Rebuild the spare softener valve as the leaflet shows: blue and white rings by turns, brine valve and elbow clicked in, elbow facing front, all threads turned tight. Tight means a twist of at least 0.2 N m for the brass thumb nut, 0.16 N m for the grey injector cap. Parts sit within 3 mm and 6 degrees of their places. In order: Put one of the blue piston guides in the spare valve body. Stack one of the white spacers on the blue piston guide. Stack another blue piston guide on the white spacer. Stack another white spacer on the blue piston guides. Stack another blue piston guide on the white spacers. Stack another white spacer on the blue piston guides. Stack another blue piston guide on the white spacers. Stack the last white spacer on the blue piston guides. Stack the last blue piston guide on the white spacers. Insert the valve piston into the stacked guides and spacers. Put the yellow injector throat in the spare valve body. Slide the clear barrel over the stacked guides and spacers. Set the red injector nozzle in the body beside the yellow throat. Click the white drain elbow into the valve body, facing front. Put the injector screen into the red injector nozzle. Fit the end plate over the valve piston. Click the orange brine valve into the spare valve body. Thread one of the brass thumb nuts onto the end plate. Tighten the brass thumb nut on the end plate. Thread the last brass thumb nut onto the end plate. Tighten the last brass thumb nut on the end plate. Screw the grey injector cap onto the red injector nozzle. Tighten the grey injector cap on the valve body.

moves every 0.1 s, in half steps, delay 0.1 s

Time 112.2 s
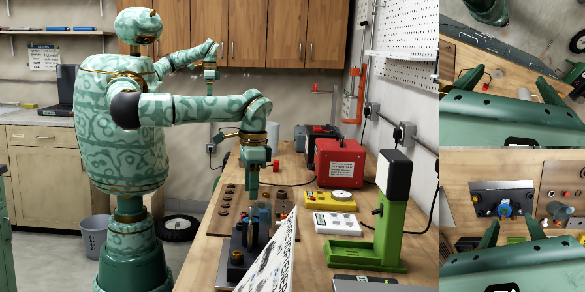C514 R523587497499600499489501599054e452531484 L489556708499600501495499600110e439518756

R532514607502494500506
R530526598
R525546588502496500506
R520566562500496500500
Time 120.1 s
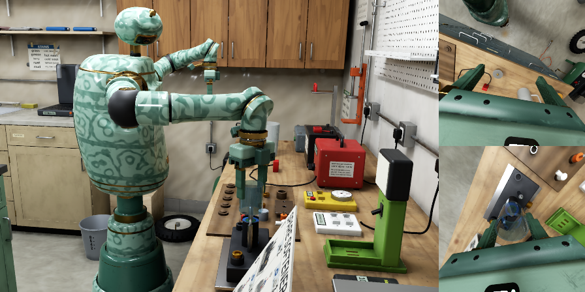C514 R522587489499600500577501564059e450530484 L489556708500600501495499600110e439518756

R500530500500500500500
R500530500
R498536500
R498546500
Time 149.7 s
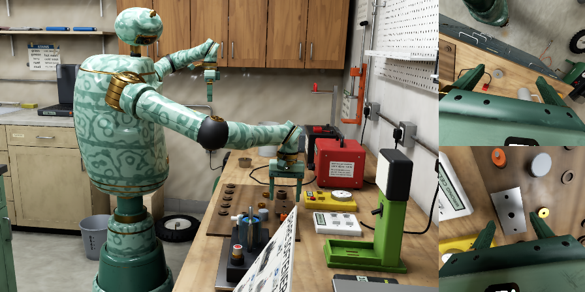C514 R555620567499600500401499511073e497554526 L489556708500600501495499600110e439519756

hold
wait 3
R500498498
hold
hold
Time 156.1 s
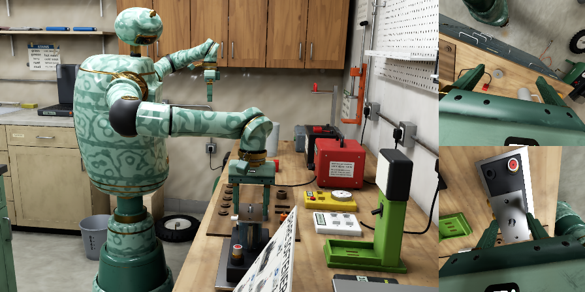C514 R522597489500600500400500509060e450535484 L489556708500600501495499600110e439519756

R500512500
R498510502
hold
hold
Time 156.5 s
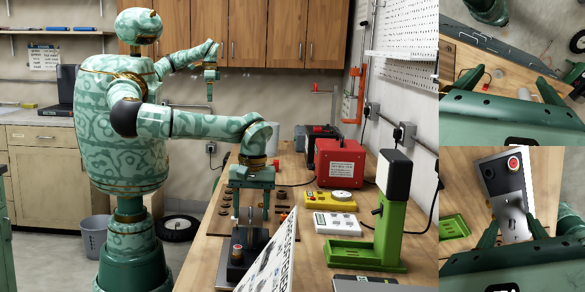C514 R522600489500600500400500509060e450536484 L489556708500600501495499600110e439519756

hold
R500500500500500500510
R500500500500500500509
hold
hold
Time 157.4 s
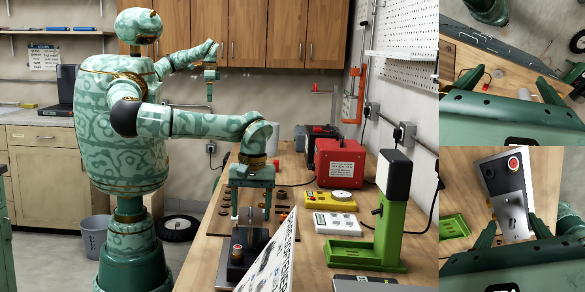C514 R522599489500600500400500509069e450536484 L489556708500600501495499600110e439519756

R501436504500502500495
R507446515500506500500
R517468531500510502493
R530496552500512502500e537500510
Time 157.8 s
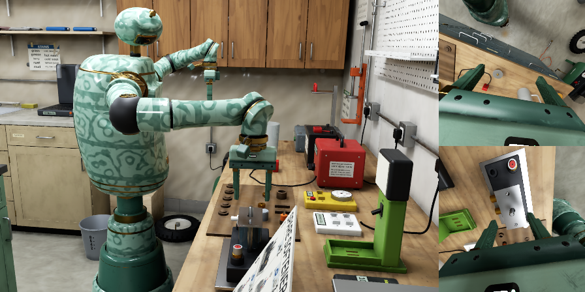C514 R523588491500600500401500512060e450534484 L489556708500600501495499600110e439519756

R541516570500514500495e548506516
R547526583500514500500
R547530589500514500495
R549530590500514500500
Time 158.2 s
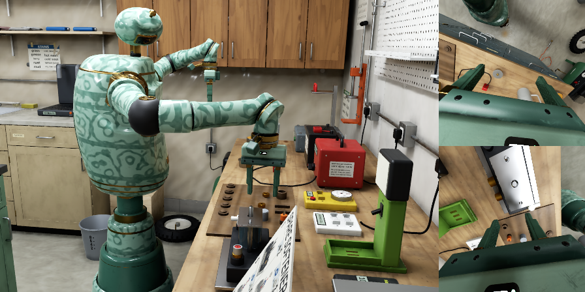C514 R531591506499600500402499522050e460536487 L489556708500600501495499600110e439519756

R549530590500516500495
R549532590500516500500
R549532590500514498495
R546534587500514498500
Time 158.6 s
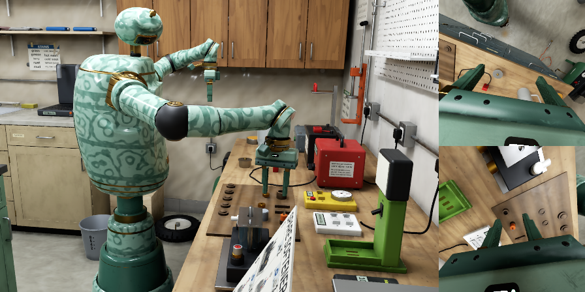C514 R542598525499600499406499533040e475540496 L489556708500600501495499600110e439519756

R543540580500516498495
R532554560500514498500
R520562538500512498500
R509554516500510500500
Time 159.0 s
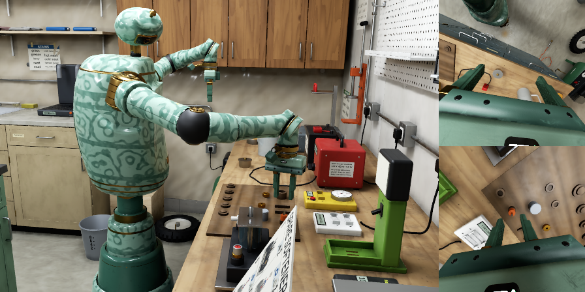C514 R550608540499600499410499543035e486545507 L489556708500600501495499600110e439519756

R504536503
R500518498500502498500
R498504500
hold
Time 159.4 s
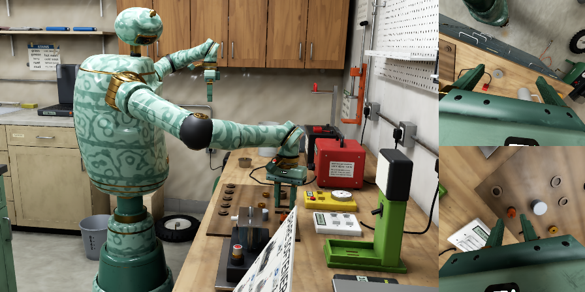C514 R551615542499600499411499546035e488549510 L489556708500600501495499600110e439519756

hold
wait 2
R500500498
hold
hold
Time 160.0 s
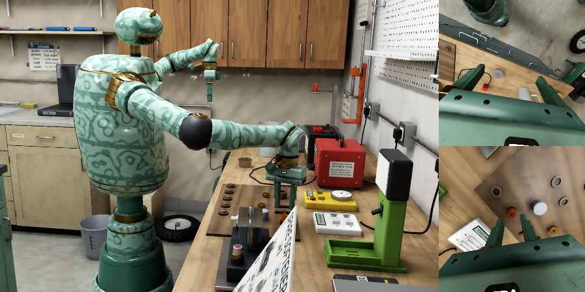C514 R551615542499600500411500546035e488549509 L489556708500600501495499600110e439519756

hold
R498510498
R496522497500500500495
R496532497
R498536500
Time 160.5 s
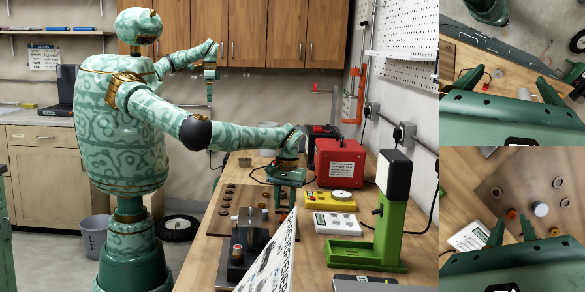C514 R551617541499600499411500546030e487550510 L489556708500600501495499600110e439519756

R500532500
R500520500
R500508500
hold
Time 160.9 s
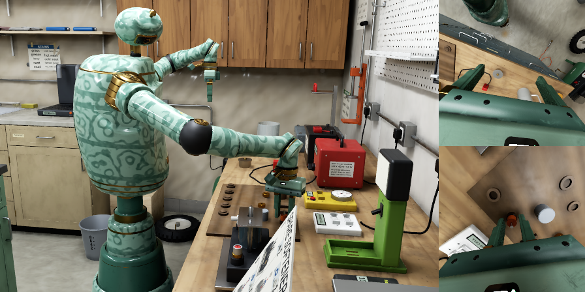C514 R551624541499600500411499546030e487553511 L489556708500600501495499600110e439519756

hold
R498500500500500500480
hold
hold
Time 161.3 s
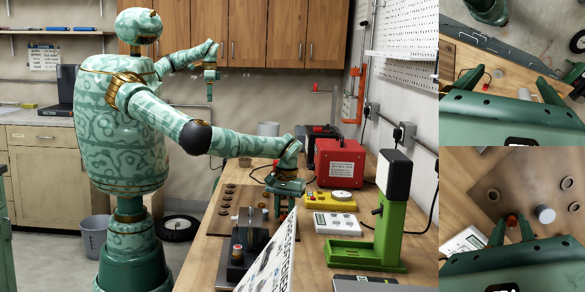C514 R551624541499600500411500546019e487554511 L489556708500600501495499600110e439519756

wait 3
R500488500
R500474500
R498452498500508500500
R495436491500514500500
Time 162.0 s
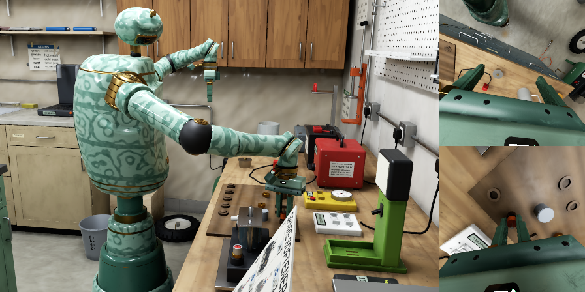C514 R551622541499600500411500546019e487553510 L489556708499600501495499600110e439519756

R489430470500522500500
R483434446502528500500
R475446423502530500500
R471458410500528502500
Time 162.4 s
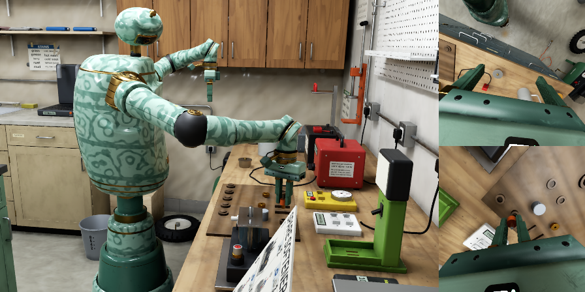C514 R549608535500600500419500559019e484546504 L489556708499600501495499600110e439519756

R470464403500528502500
R470466403500528502500
R468468403500528500500
R468468403500530500500
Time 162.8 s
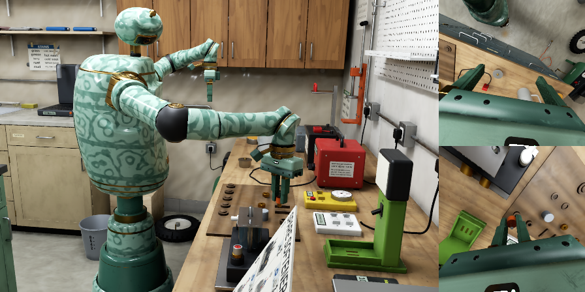C514 R543600515499600500433499575019e474541495 L489556708499600501495499600110e439519756

R468468403500528500500
R468468403500528500500
R470468403498528500500
R470468403498528502500
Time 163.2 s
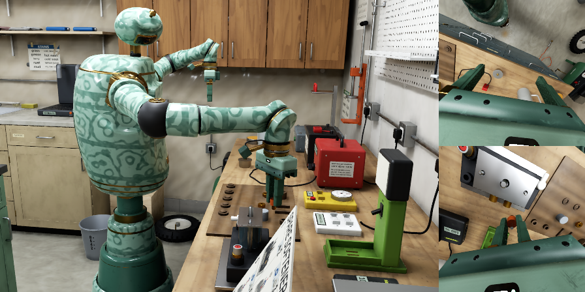C514 R536593495500600501451499587019e464537489 L489556708500600501495499600110e439519756

R470470403500530502500
R469476407500530500500
R474496418498530500500
R479520435498530500500
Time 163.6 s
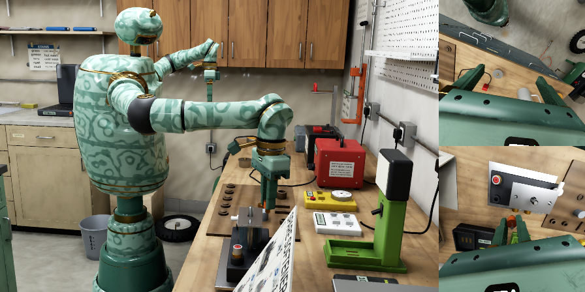C514 R530587475499600501470499596019e459535487 L489556708500600501495499600110e439519756

R485546457498530500500
R492560474498526500500e500506500
R496554487500518500500
R499534496
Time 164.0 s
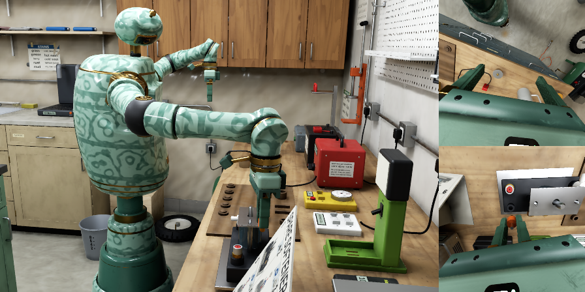C514 R527596464499600500491500600019e459536487 L489556708500600501495499600110e439519756

R498516500500504500500
hold
R500500502
hold
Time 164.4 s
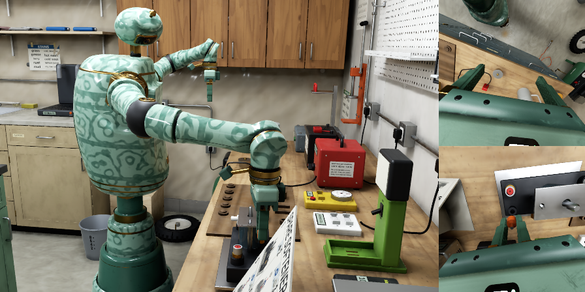C514 R526600464499600500496500600019e459537487 L489556708500600501495499600110e439519756

hold
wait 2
R500498502
hold
hold
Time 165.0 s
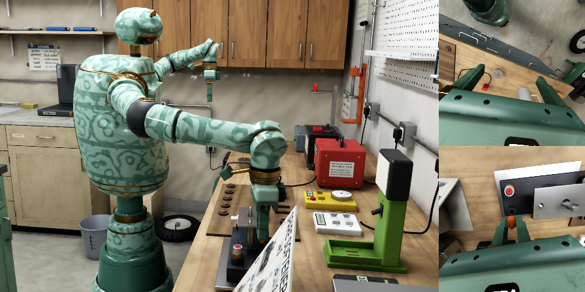C514 R527600464499600500496500600019e459537487 L489556708500600501495499600110e439519756

hold
R500508500
R500518500
R500530500
R502536498498498498500
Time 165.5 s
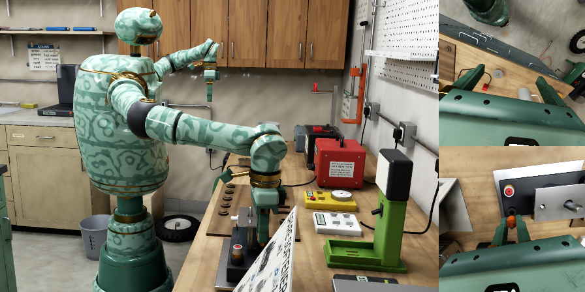C514 R527603464499600500496500600019e459537487 L489556708500600501495499600110e439519756

R502534498
R500526500
R498518500
R498512500
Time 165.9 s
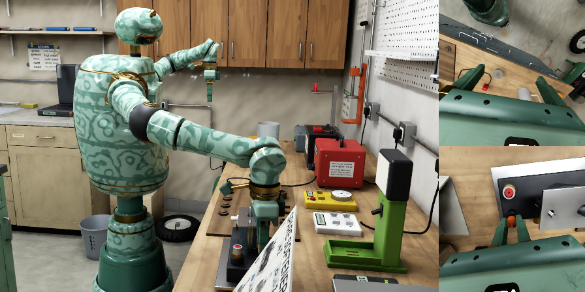C514 R527610464500600500495500600019e460539488 L489556708500600501495499600110e439519756

R500506500
hold
hold
R500506500
R500512500
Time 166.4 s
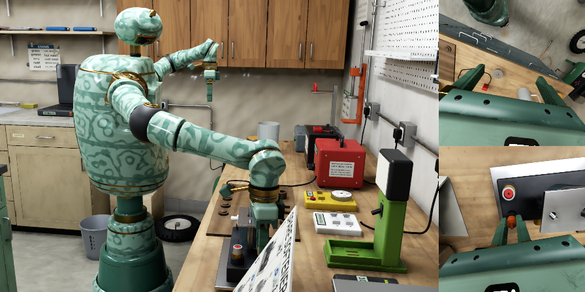C514 R527611464500600500495500600019e461540488 L489556708500600501495499600110e439519756

R500518500
R500522500
R500522500
R500526498
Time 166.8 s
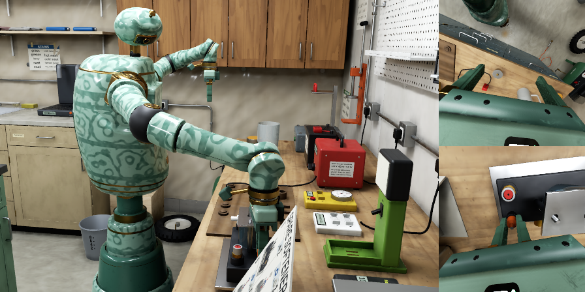C514 R527612464501600499495501600019e461541488 L489556708500600500495500600110e439519756

hold
hold
R500512500
R500506500
R500498500
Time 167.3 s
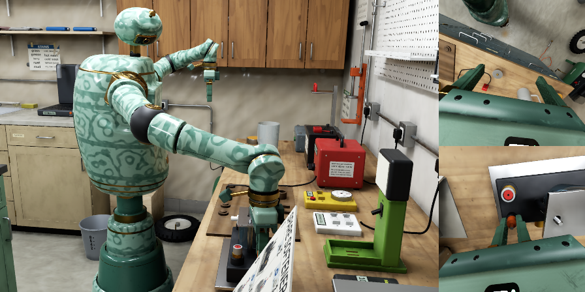C514 R527613464500600499495501600019e461541488 L489556708500600500495500600110e439519756

R500494500
R500492500
hold
hold
R500492500500500500510
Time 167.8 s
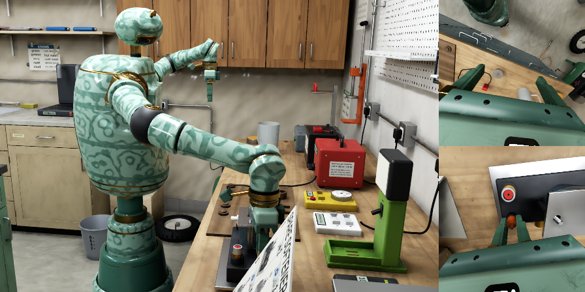C514 R527613464500600500495500600019e461541488 L489556708499600501495499600110e439519756

hold
hold
R498500500
R498496500
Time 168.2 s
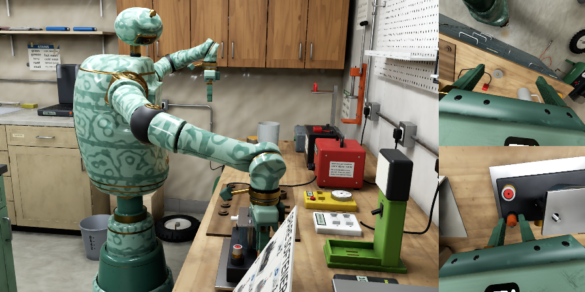C514 R527612464500600500495500600029e461541488 L489556708500600501495499600110e439519756

R498484500
R500460500500496500500
R498434502500488500500
R499416506500480500500
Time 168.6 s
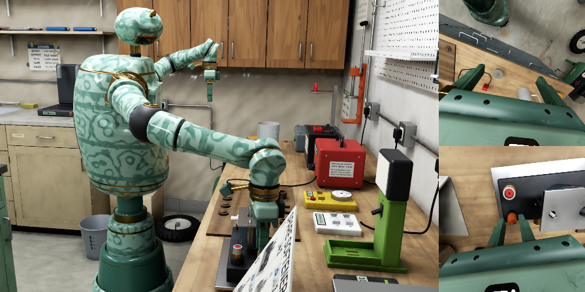C514 R527608464500600500494500600029e460539488 L489556708499600501495499600110e439519756

R499412516500470500500
R501422531500464500503
R504440547500462502500
R507464564500464502500
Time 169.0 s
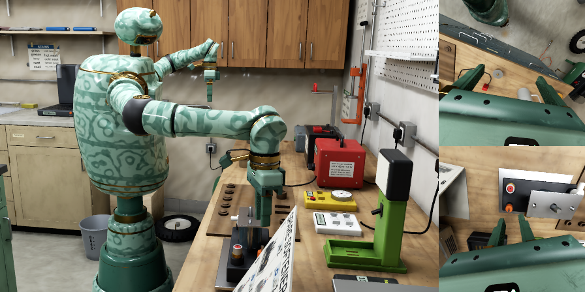C514 R527591467500600500474501597029e457535486 L489556708500600501495499600110e439519756

R508486583500464502500
R508504595500464500500
R509518601502466500500
R509526603502466502500
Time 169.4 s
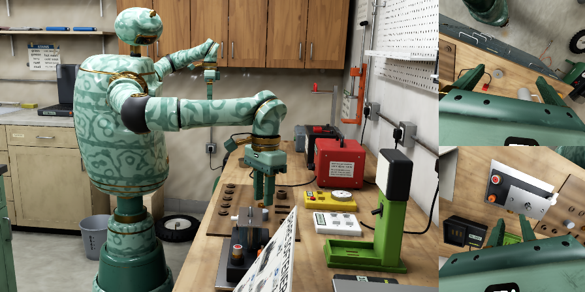C514 R529587483500600499450501587032e456534486 L489556708499600501495499600110e439519756

R510528605502466502500e525506510
R510526605502466500503e527502511
R509526603500468500500e530506513
R509526603500468500500e537516519
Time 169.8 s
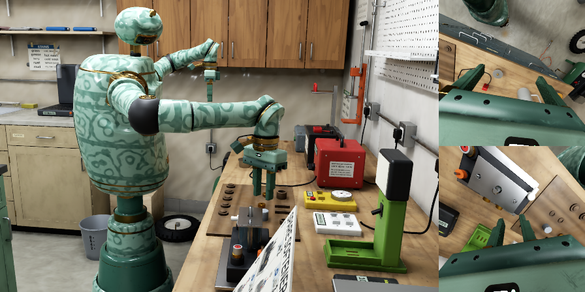C514 R531592505500600499430500572033e461535488 L489556708499600501495499600110e439519756

R510526605502468500500
R511526603502468500500
R509526603500468500500
R509526603500466500500
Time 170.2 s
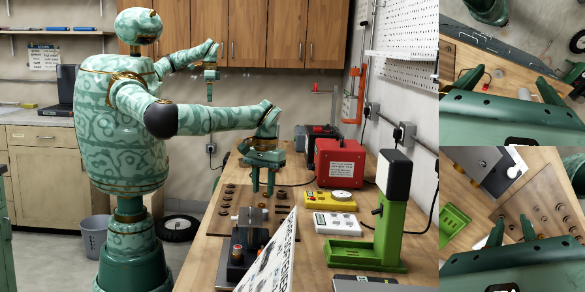C514 R533598527500600499415500553035e470539493 L489556708500600501495499600110e439519756

R509526603502466500500
R511524603502468500503
R509524603500468500500
R509528599500468500500
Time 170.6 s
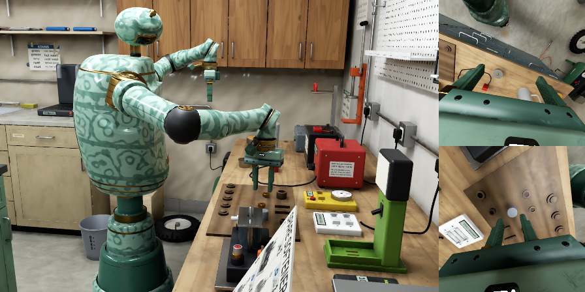C514 R535604549499600499405499531036e481544501 L489556708500600501495499600110e439519756

R508534595500468500500
R507544576500468498500
R505556552502470498500
R501556529502476500500
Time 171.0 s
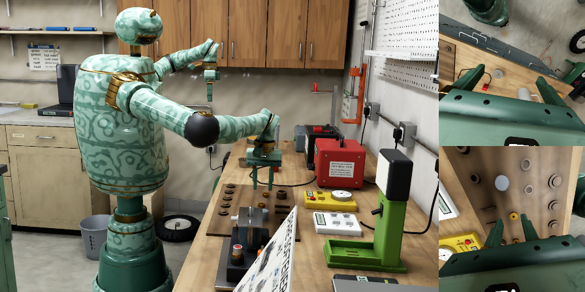C514 R537611569499600499400499508038e491550514 L489556708500600501495499600110e439519756

R500544510500486500500
R500526500500494498500
hold
hold
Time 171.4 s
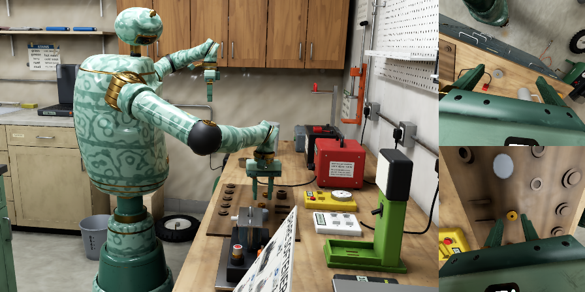C514 R537621572499600499400499495038e492555518 L489556708500600501495499600110e439519756

hold
hold
hold
R498512500
R496526499500500500496
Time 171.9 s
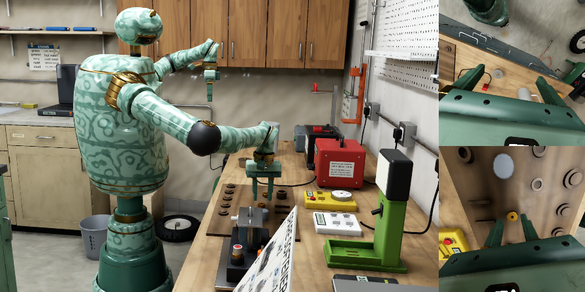C514 R537621572500600500400500495038e491556517 L489556708500600501495499600110e439519756

R498528500
R500520498
R498512500
hold
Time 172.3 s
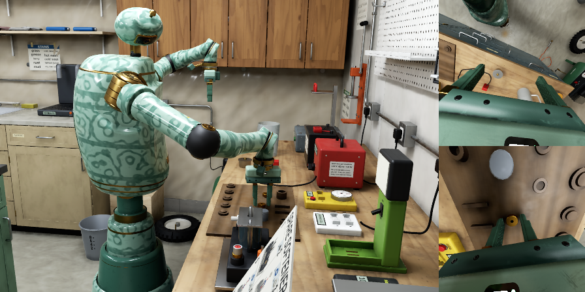C514 R537626572500600499400500495034e491558518 L489556708500600501495499600110e439519756

hold
R500498500500500500484
hold
R500500500
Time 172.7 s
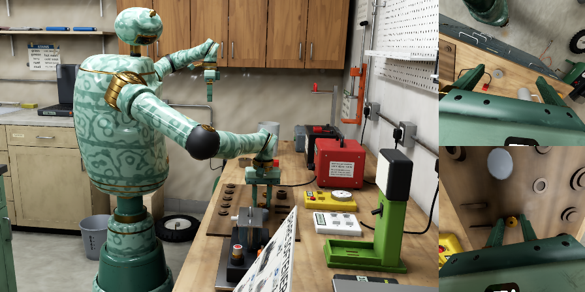C514 R537627572500600500400500495032e491559518 L489556708500600501495499600110e439519756

hold
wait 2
R500492500500500500490
R500484500500498500500
R500476500500494500500
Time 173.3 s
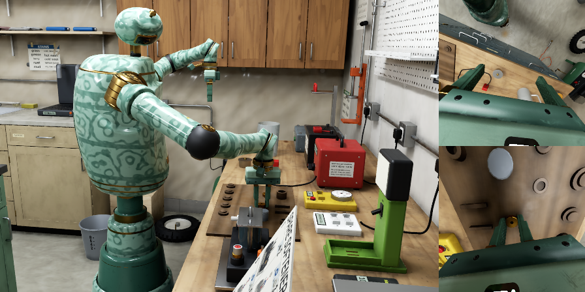C514 R537626572500600500400500495025e491558518 L489556708500600501495499600110e439519756

R498472498500486500500
R497462493500476500500
R496454487500468500500
R496452479500464502500
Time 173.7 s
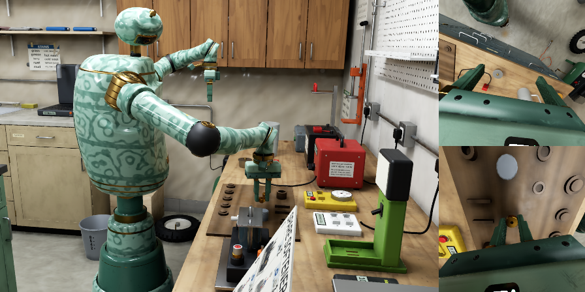C514 R537620572500600500401500485024e491555516 L489556708499600501495499600110e439519756

R493456468500462502500
R493460460500462500500
R490466452500462500500
R489470445500462500500
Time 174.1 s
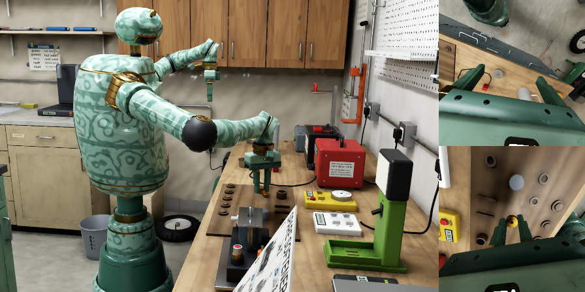C514 R536611565500600500409500459024e488551511 L489556708499600501495499600110e439519756

R488474441500462502500
R488474441500462502500
R488474441500462500500
R488474441500462500500
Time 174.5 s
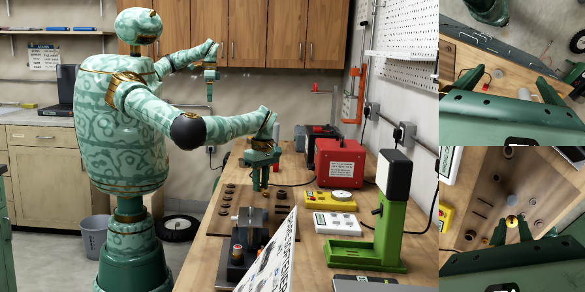C514 R533605553499600500424499435024e482548503 L489556708500600501495499600110e439519756

R488474441500462500500
R488474441500462500500
R488474441500460502500
R488472441500460502500
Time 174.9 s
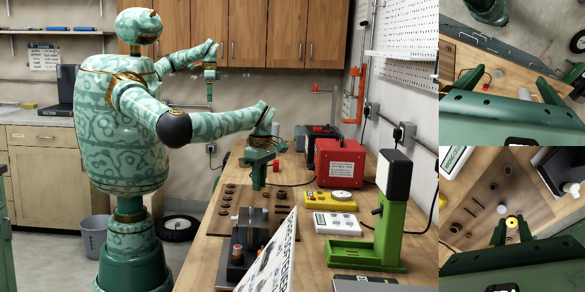C514 R531600541500600500445500416024e474545496 L489556708500600501495499600110e439519756

R488472441500462500500
R488474441500462500500
R488474441498462500500
R488474443498462500500
